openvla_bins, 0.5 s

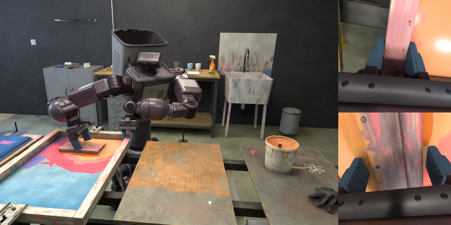R -438 153 1219, 29 92 27, -11 32 -94, 94. L -221 144 1284, -5 99 -9, -99 -4 9, 32. Camera 1434, 1 -95 -32

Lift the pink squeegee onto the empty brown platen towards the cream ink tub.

119 104 118 110 127 130 255 128 128 128 128 128 128 57
